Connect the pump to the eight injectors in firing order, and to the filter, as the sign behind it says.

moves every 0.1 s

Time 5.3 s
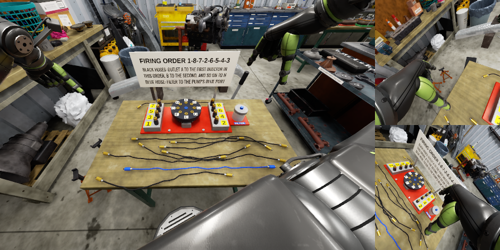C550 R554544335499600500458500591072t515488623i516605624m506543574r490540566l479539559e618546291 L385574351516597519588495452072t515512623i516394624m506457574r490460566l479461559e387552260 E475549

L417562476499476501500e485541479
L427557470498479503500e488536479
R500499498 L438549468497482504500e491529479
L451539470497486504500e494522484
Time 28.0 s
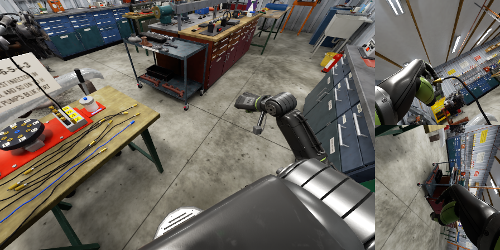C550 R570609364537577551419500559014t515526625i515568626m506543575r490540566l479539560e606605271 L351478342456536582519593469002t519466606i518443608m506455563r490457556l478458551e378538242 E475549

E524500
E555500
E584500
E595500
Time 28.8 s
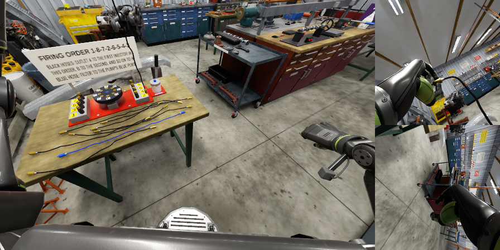C550 R624609316557577528455500590014t515526625i515568626m506543575r490540566l479539560e614605217 L420478398499536593503593464002t519466606i518443608m506455563r490457556l478458551e398538297 E503549

hold
hold
hold
hold
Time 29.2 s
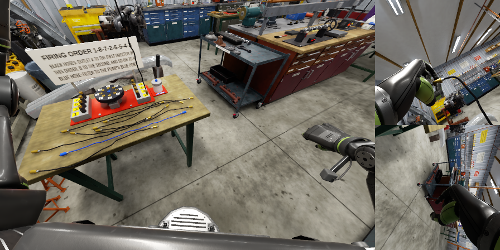C550 R625609315557577528456500590014t515526625i515568626m506543575r490540566l479539560e614605216 L421478398499536593502593464002t519466606i518443608m506455563r490457556l478458551e398538297 E503549

hold
hold
hold
hold
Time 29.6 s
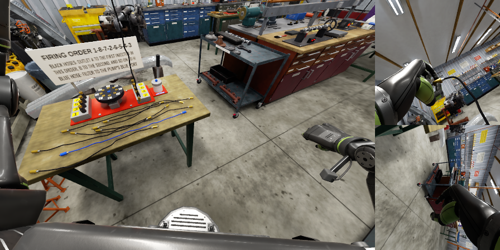C550 R625609315557577528456500590014t515526625i515568626m506543575r490540566l479539560e614605216 L421478398499536593502593464002t519466606i519443608m506455563r490457556l478458551e398538297 E503549

hold
Lt501486493
hold
hold
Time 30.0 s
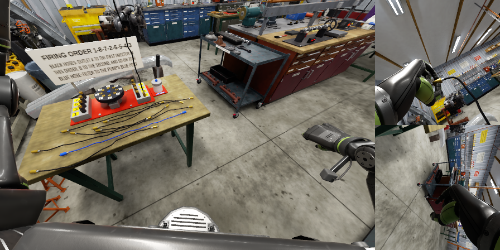C550 R625609315557577528456500590014t515526625i515568626m506543575r490540566l479539560e614605216 L421478398499536593502593464002t518466606i518443608m506455563r490457556l478458551e398538297 E503549

hold
hold
hold
hold
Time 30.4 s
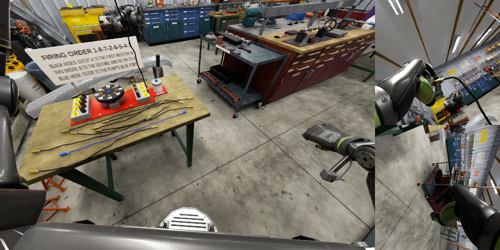C550 R625609315557577528456500590014t515526625i515568626m506543575r490540566l479539560e614605216 L421478398499536593502593464002t518466606i518443608m506455563r490457556l478458551e398538297 E503549

hold
L500503496500497500500
L501508494501494500500
L501513493501491500500
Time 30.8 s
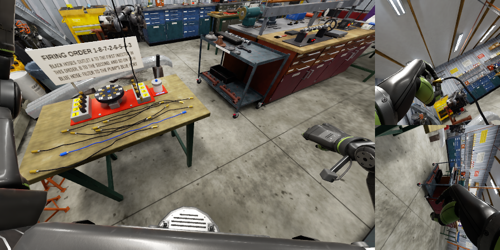C550 R625609315557577528456500590014t515526625i515568626m506543575r490540566l479539560e614605216 L421480397494535593504594465002t518466606i518443608m506455563r490457556l478458551e398540298 E503549

L501516492501489500500
L501522489501486500500
L500527486501483500500
L494531482500482500500
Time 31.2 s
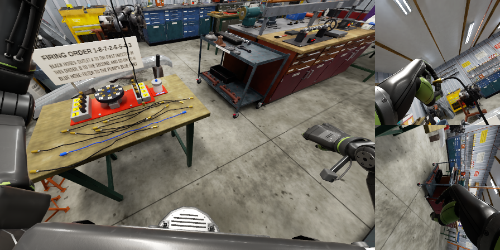C550 R625609315557577528456500590014t515526625i515568626m506543575r490540566l479539560e614605216 L421491392473534590511594468002t518466606i518443608m506455563r490457556l478458551e397548298 E503549

L486534479498483499500e491516494
L474533477496487498500e482513486
L464529476495492497500e474511478
L458524476494497497500
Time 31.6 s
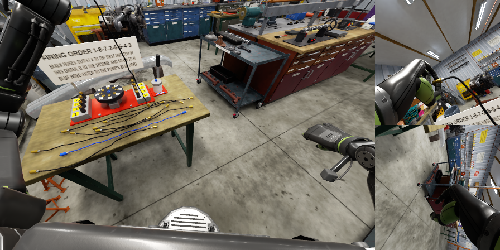C550 R625609315557577528456500590014t515526625i515568626m506543575r490540566l479539560e614605216 L408505382460539583520592466002t518466606i518443608m506455563r490457556l478458551e389554292 E503549

L456523477493501496500
L455519478493503496500
L456519479492503496500
L457521479492503495500
